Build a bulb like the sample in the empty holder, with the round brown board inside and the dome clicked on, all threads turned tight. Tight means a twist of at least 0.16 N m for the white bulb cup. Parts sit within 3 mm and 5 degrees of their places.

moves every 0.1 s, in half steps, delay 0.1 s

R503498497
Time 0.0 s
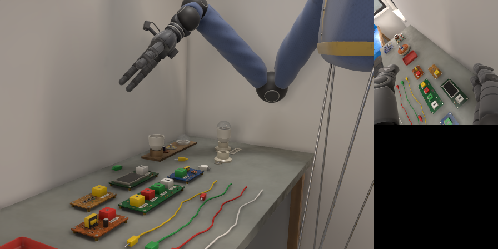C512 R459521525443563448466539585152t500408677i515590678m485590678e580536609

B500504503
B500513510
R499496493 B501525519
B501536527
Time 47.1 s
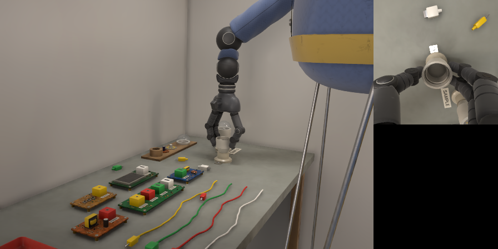C512 R534584581500600500432500573046t500466676i515535679m485534678e616427566

R502494496500524500500
hold
R503492497501502501500m500488497
hold
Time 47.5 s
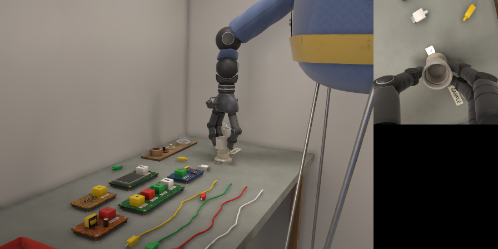C512 R533584580500600500447500585046t500466676i515534679m485534678e617428565

R502494496500502500500
hold
hold
Rt500510497i500490497m500490497
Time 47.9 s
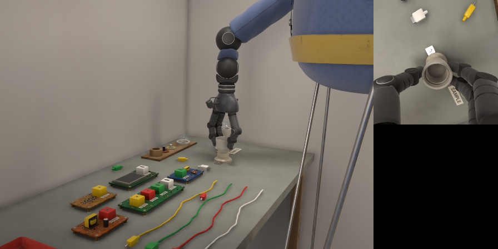C512 R534584580500600500448500585046t500466676i515534679m485534678e616427566

Rt500504499i500496499m500496499
Rt500499500i500501500m500501500
Rt500498500i500502500m500502500
Rt500497500i500503500m500503500
Rt500497500i500503500m500503500
Rm500502500
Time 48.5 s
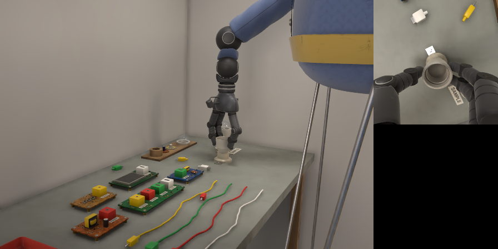C512 R533583580500600500448500585051t500464676i515537679m485537678e616427566

Rt500498500m500501500
R503494497t500497500i500502500m500501500
R503476497t500495500i500503499m500503500e481464507
R502452496t500502500i500496499m500497500
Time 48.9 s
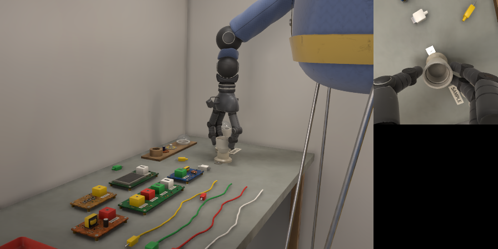C512 R534582580500600500448500586058t500459676i515540678m485539678e614422566

R494440497503500503500t500511501i500487500m500488500
R489438500505502509500t500511500i500499500
R467450509511506517500t500512500i500504500m500488500
R434466518518510527500t500513500m500488500
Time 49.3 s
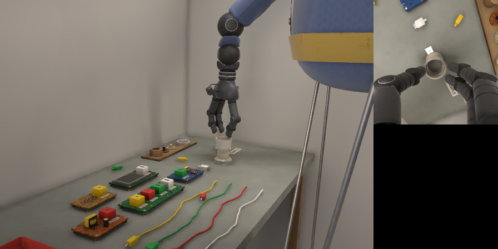C512 R529570581494600506450492586039t500470677i515536678m485528678e608401566

R409484526516510532500t500502499i500493499m500499499e517530500
R395496534513510531500t500501500i500498500m500498500e521570505
R397504532511510529500t500504500i500491500m500496500e531598504
R407506528507508524500t500504500i500488500m500496500
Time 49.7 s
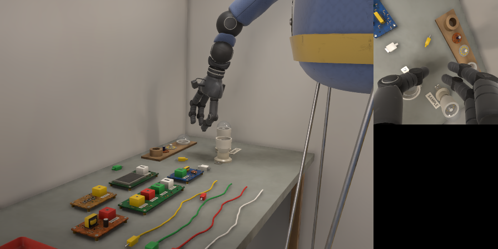C512 R507569589473595517461473588029t500476677i515534678m485522678e612413566

R416506525504508521500t500504500i500488500m500496500
R426510524501508518500i500489500m500498500
R434518521497506517500t500506498i500499499m500495499
R436522520495504515500t500501500i500497500m500499500
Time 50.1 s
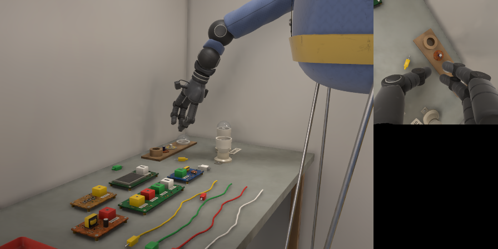C512 R492571594463591518469469590017t500480676i515521678m485519678e618435565

R443534518493506515500t500502499i500497499m500498499
R453550514490506515500t500506498i500493498m500495498
R472548508491504511500t500499500i500501500m500501500
R490538501494502508500t500497501i500500501
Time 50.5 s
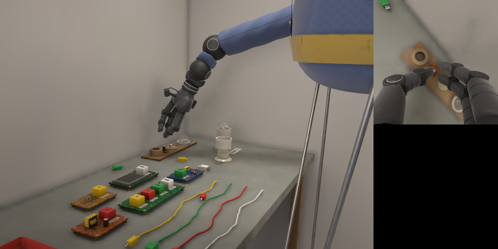C512 R479582598453587513476474593008t500485675i515517677m485515677e617465559

R501520499t500495502
hold
hold
hold
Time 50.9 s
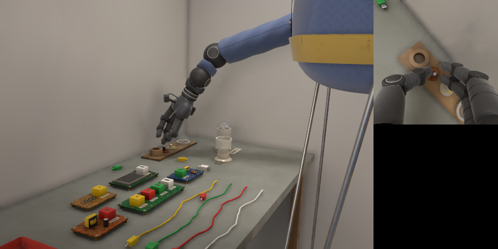C512 R479585598451587512477474594015t500481676i515518678m485518677e618468558

hold
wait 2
R503496497
hold
hold
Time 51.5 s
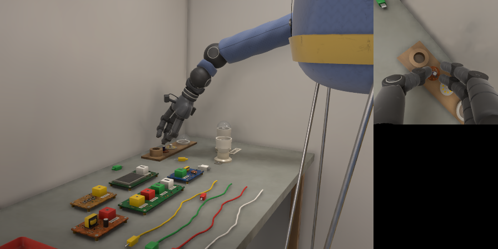C512 R479585598451587512477474594015t500481677i515518678m485518677e618468558

R501496499
hold
R500504500
R494518506
R493528507
R496526504
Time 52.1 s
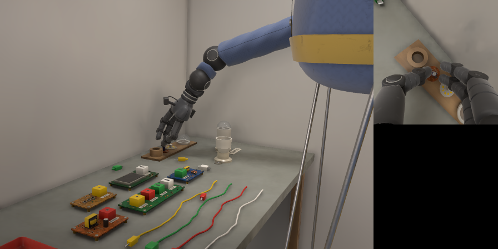C512 R478589600451587512477474594015t500481677i515518678m485518677e616473557

R500518500
R503506497
hold
hold
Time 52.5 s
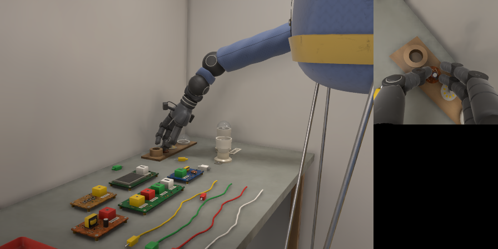C512 R478592600451587512477474594015t500481677i515518678m485518677e616475556

Rt500505500i500495500m500496500
hold
Rt500505500i500495500
Rt500505500i500495500m500496500
Rt500501500i500495500
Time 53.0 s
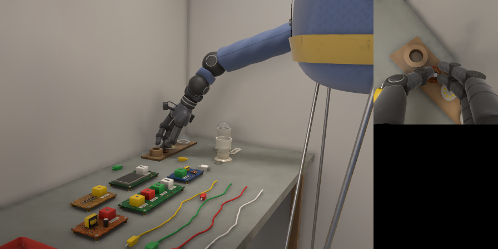C512 R478592600451587512477474594007t500485677i515514678m485514678e616475556

Rt500499500i500495500m500501500
Rt500502499i500499500m500499500
Rt500504498i500500499m500498499
Rt500504499
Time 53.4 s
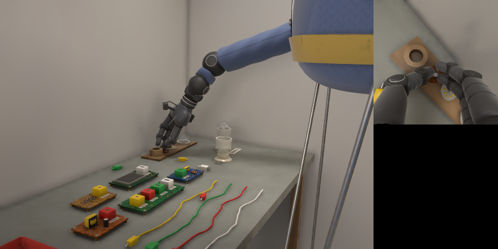C512 R478592600451587512477474594004t500485677i515509678m485514678e616475556

hold
hold
R500480497504492499500
R502464496513482496500m500497499
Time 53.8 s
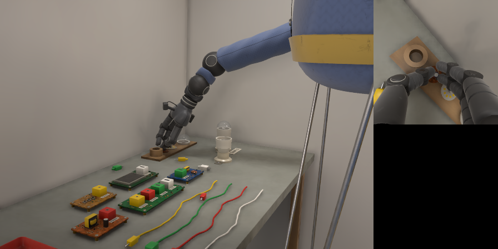C512 R478592600451587512476474593002t500487677i515509677m485514678e616474557

R503460497521468491500
R504464496529456487500
R504466496533450485500
R507468496532448484500
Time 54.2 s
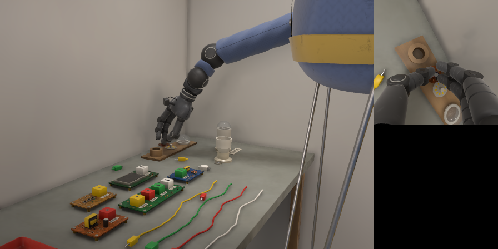C512 R478584600454588515450461577002t500487677i515510677m485514678e615464560

R509468495529448484500
R510470493529450484500
R511474495530450482500
R513476490529448481500
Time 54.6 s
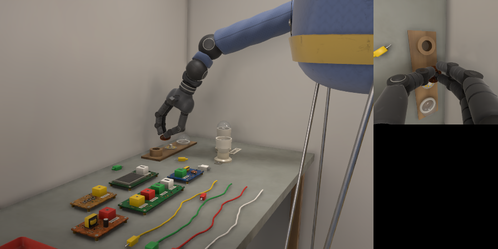C512 R480579599459589518423455546002t500487677i515510677m485514678e614458562

R513476493527448482500
R514476492526448481500
R519480491526450481500
R520480492526450481500
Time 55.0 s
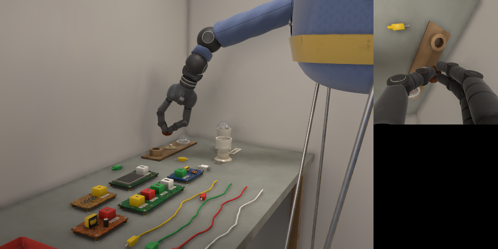C512 R483574598464591522407464496002t500487677i515510677m485514678e614450564

R519482491525448479500
R521484491525448479500
R523484489523448478500
R523486489523448478500
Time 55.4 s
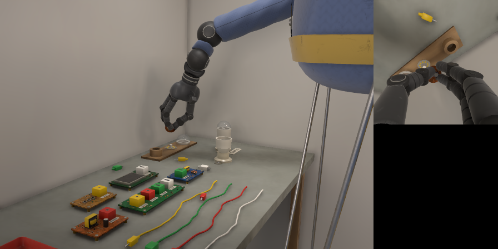C512 R487571597468591525411481458002t500487677i515510677m485514678e614446565

R523488489522448476500
R526488489522448476500
R527490488520448475500
R527492485520448475500
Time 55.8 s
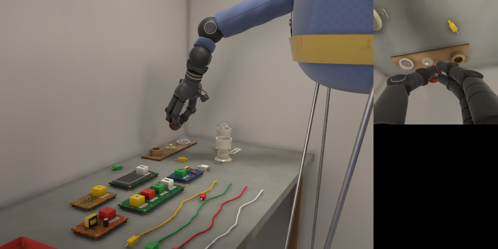C512 R492569595473592529434505425002t500487677i515510677m485514678e615442565

R527492488520446475500
R529492487518446475500
R531494487516448474500
R531496487516448474500
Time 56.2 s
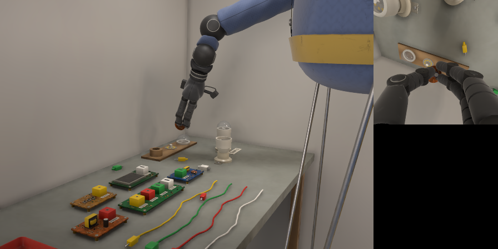C512 R498568593478592533473526407002t500487677i515510677m485514678e615438565

R531498487516448474500
R533496485518448472500
R533496485515448472500
R534498487513448471500
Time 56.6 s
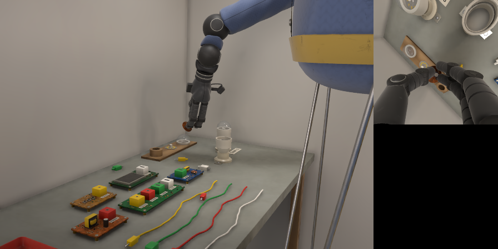C512 R506568590483592536519539410002t500487677i515510677m485514678e616434565

R533498485513448471500
R531498487513448471500
R531498487512448469500
R531496487512448469500
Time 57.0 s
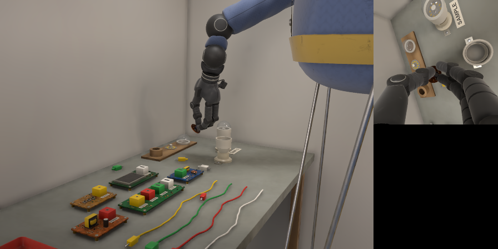C512 R514568587489591540566537434002t500487677i515510677m485514678e617431565

R533496485511450468500
R533498485509450469500
R531500487508448468500
R531498487509450466500
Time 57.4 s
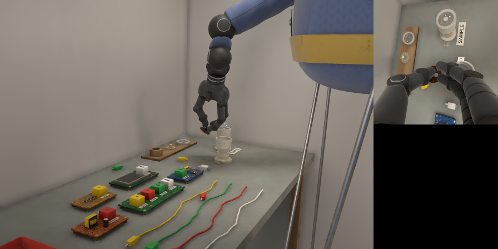C512 R520568585493590543590524464002t500487677i515510677m485514678e617430565

R530500485508450468500
R531500487506450466500
R530500488506452466500
R527500488505454468500
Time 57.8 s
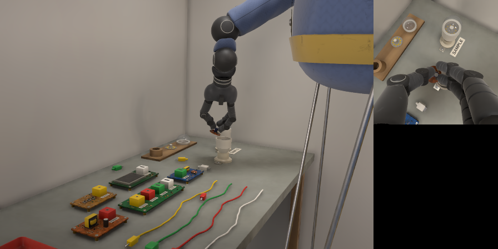C512 R528569583499588547600497508002t500487677i515510677m485514678e617430565

R520500489503462472500
R514500492502472479500
R507504493502480484500
R504504496502486490500
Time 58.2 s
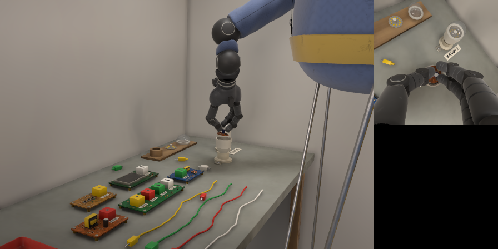C512 R532570581502587549592479532002t500487677i515510677m485514678e617431565

R500500497502494496500
hold
hold
hold
